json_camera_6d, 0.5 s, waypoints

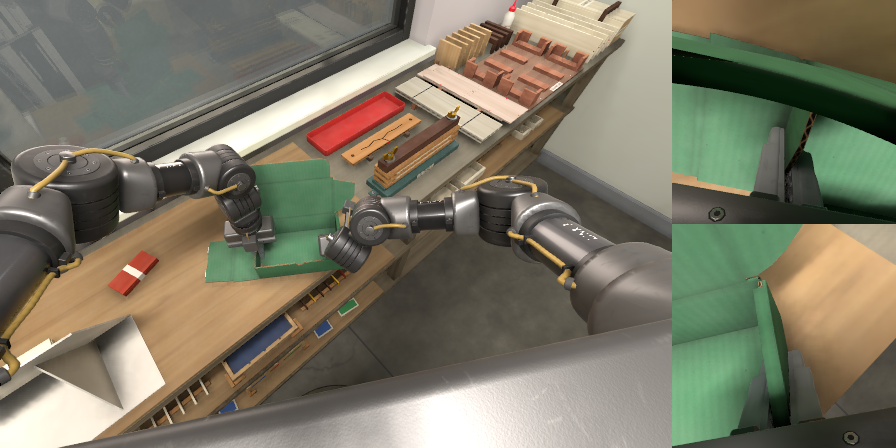R 8 38 826, -8 -6 100, 99 -11 7, 9. L -198 76 807, 1 61 79, 99 -13 9, 2. Base. Head -11 56. Camera 737, 0 -56 -83
{"right": {"position": [0.008, 0.038, 0.826], "rotation": [-0.102, -0.993, -0.065, 0.992, -0.107, 0.069], "gripper": 0.009}, "left": {"position": [-0.198, 0.076, 0.807], "rotation": [-0.157, -0.784, 0.601, 0.987, -0.132, 0.087], "gripper": 0.002}, "base": [0.000, 0.000, 0.000], "head": [-0.185, 0.976]}

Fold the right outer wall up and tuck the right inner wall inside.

{"right": {"position": [0.006, 0.044, 0.838], "rotation": [-0.101, -0.991, -0.083, 0.992, -0.107, 0.068], "gripper": 0.000}, "left": {"position": [-0.200, 0.074, 0.802], "rotation": [-0.155, -0.787, 0.597, 0.988, -0.138, 0.076], "gripper": 0.017}, "base": [0.000, 0.000, 0.000], "head": [-0.185, 0.976]}
